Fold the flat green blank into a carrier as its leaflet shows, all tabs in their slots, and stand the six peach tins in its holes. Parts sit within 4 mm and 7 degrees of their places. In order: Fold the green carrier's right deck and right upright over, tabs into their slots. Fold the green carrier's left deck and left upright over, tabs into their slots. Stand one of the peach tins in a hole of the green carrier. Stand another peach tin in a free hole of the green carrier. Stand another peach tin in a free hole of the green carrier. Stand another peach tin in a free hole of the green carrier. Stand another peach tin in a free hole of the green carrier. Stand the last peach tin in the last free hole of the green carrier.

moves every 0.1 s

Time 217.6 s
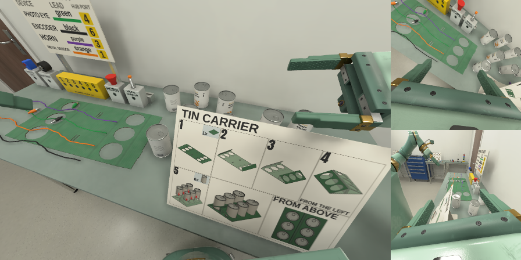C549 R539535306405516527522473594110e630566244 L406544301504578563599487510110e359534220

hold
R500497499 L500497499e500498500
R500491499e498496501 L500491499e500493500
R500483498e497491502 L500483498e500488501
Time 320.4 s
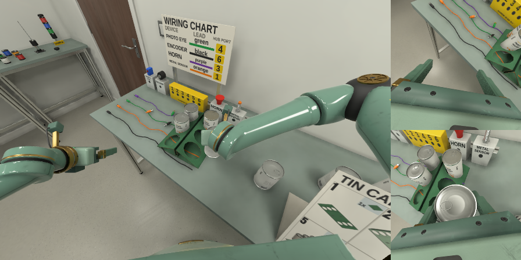C549 R516609339500574567600500500074e584545310 L409611323500574567600500500106e364568230

R495500514
R489502529
R485503540
R483503546
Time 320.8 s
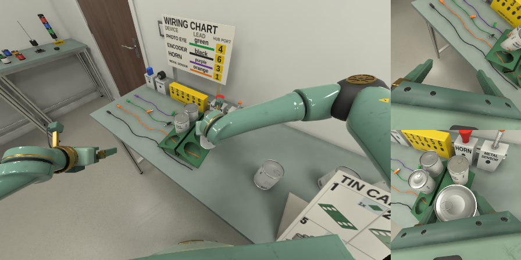C549 R511611353501575567600499500074e580546311 L409611323500574567600500500106e364568230

R485508542
R487514534
R492520519
R496523507
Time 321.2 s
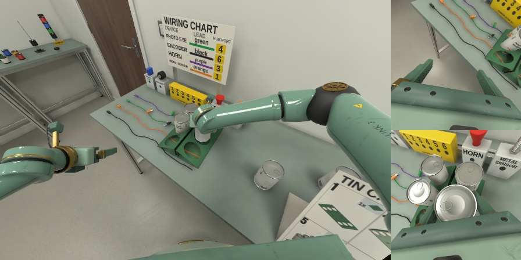C549 R506619366500575567600500500074e572550313 L409611323500574567600500500106e364568230

R498523501
R498521499
R499518499e494509499
R499514499e495506499
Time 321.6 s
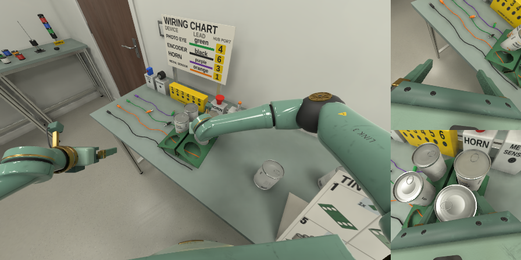C549 R505628366500574567600500500074e569556312 L409611323500574567600500500106e364568230

R500507498e497503500
R500503498500500500519
hold
hold
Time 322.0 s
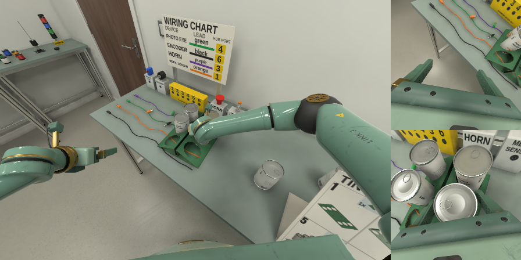C549 R505629366500574567600500500093e568557312 L409611323500574567600500500106e364568230

R501500499
R501497498
R500486496
R500472494
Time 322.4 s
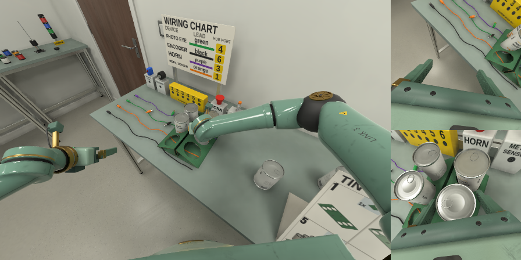C549 R505625365500574567600500500093e569556312 L409611323500574567600500500106e364568230

R504461491500501500500
R509457489499502500500
R524470488499508501500
R540487486498514502500
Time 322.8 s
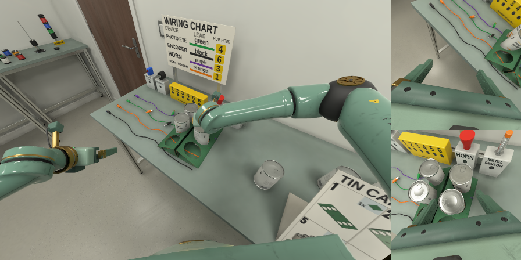C549 R512611360504575566600501492093e576547313 L409611323500574567600500500106e364568230

R550496485498518502500
R553500485498519501500e530493490
R553501485497518501500e531492488
R552500485497518501500e532494486
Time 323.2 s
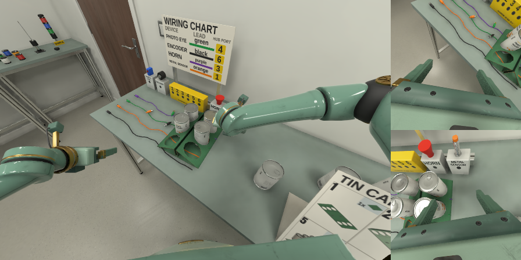C549 R535611354519577560594504466093e590544308 L409611323500574567600500500106e364568230

R552501483498518502500e531495484
R552502481498519502500
R551501480497519501500
R550501479497518501503
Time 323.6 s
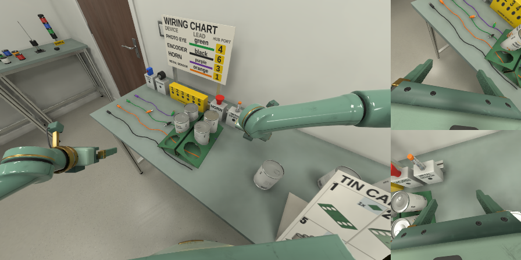C549 R557611345532580551581505442093e603542300 L409611323500574567600500500106e364568230

R549501477498518501500
R548501475498518502500
R548502473497518502500
R548502471497519501503
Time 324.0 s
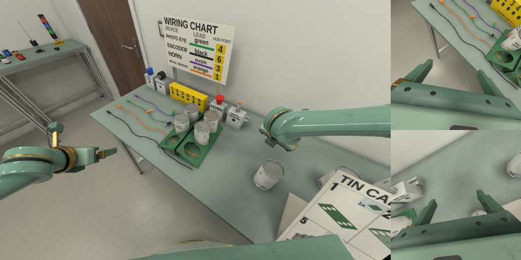C549 R575611336540582540566505425096e616541288 L409611323500574567600500500106e364568230

R546502470497519501500
R544502470498518502500
R545502470498518501500
R545502470497518501504
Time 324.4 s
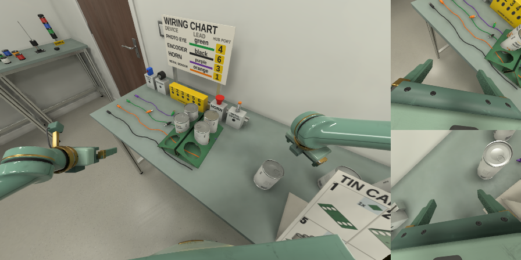C549 R598612321547585524539504408103e627541272 L409611323500574567600500500106e364568230

R544501470497518502500
R543501470498518502500
R542501472498517501500
R539501474498516501503
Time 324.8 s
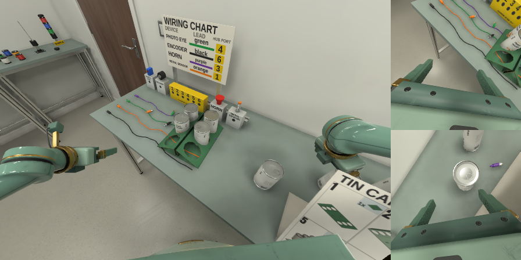C549 R616613309549587508514502401106e633542254 L409611323500574567600500500106e364568230

R530501479498512501500
R519501486498508501500
R510500493499505500500
hold
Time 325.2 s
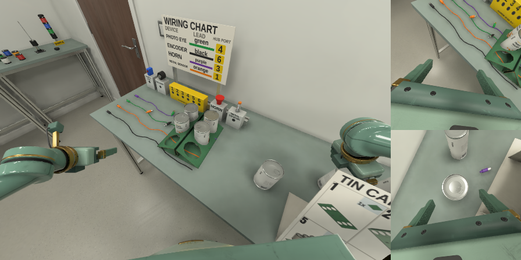C549 R624613303548588501503500400106e635542245 L409611323500574567600500500106e364568230

hold
R500500500
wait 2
R506507500500500500496
R512515500500500500494
